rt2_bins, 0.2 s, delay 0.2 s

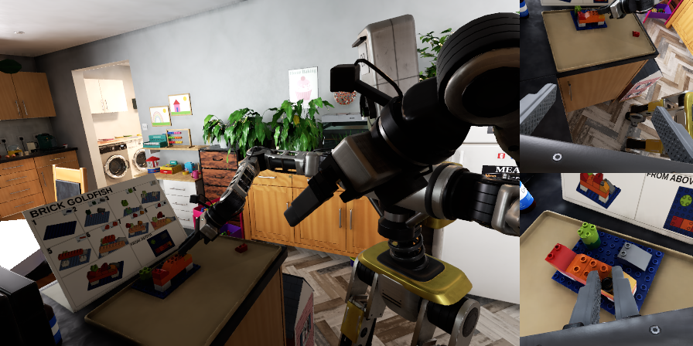R 532 -364 999, 73 -27 -63, -35 -94 0, 15. L 457 172 1283, 1 -74 -68, -100 -5 3, 110. Base. Camera 703 417 1413, -49 -84 -25, -85 52 -7

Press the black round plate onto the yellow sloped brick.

0 128 128 125 129 130 128 254 128 128 128 128 128 128 0 128 128 128
